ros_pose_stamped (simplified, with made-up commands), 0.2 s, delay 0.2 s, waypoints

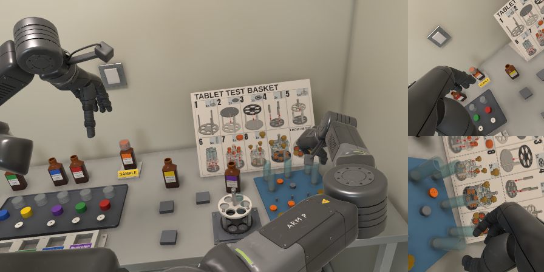R 630 -556 111, 27 -35 -90, 79 61 0, 21, tips 15 22 125, 15 71 126, 6 44 74, -10 41 66, -22 40 59. L 437 -12 407, 0 0 -100, -100 0 0, 96, tips 15 12 123, 21 -106 124, 4 -106 125, -13 -107 122, -28 -104 102. Base. Camera -198 -300 721, 85 8 -51, 2 -99 -11
right_pose: {position: {x: 0.6300, y: -0.5558, z: 0.1111}, orientation: {x: 0.429, y: 0.874, z: -0.099, w: 0.204}}
right_gripper: {position: 0.0207}
right_thumb: {thumb_x: 0.0152, thumb_y: 0.0220, thumb_z: 0.1247}
right_index: {index_x: 0.0148, index_y: 0.0715, index_z: 0.1259}
right_middle: {middle_x: 0.0065, middle_y: 0.0439, middle_z: 0.0739}
right_ring: {ring_x: -0.0098, ring_y: 0.0407, ring_z: 0.0659}
right_little: {little_x: -0.0218, little_y: 0.0395, little_z: 0.0590}
left_pose: {position: {x: 0.4374, y: -0.0120, z: 0.4070}, orientation: {x: 0.708, y: -0.706, z: 0.001, w: 0.001}}
left_gripper: {position: 0.0960}
left_thumb: {thumb_x: 0.0151, thumb_y: 0.0120, thumb_z: 0.1231}
left_index: {index_x: 0.0211, index_y: -0.1056, index_z: 0.1242}
left_middle: {middle_x: 0.0040, middle_y: -0.1062, middle_z: 0.1253}
left_ring: {ring_x: -0.0125, ring_y: -0.1069, ring_z: 0.1215}
left_little: {little_x: -0.0281, little_y: -0.1044, little_z: 0.1022}
base: {forward: 0.0000, left: 0.0000, turn_left: 0.000}

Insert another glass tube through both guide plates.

right_pose: {position: {x: 0.6299, y: -0.5541, z: 0.0883}, orientation: {x: 0.429, y: 0.874, z: -0.101, w: 0.203}}
right_gripper: {position: 0.0206}
right_thumb: {thumb_x: 0.0144, thumb_y: 0.0221, thumb_z: 0.1246}
right_index: {index_x: 0.0146, index_y: 0.0717, index_z: 0.1259}
right_middle: {middle_x: 0.0064, middle_y: 0.0439, middle_z: 0.0740}
right_ring: {ring_x: -0.0098, ring_y: 0.0408, ring_z: 0.0660}
right_little: {little_x: -0.0214, little_y: 0.0396, little_z: 0.0585}
left_pose: {position: {x: 0.4374, y: -0.0125, z: 0.4068}, orientation: {x: 0.708, y: -0.707, z: 0.000, w: 0.001}}
base: {forward: -0.0002, left: -0.0003, turn_left: 0.000}
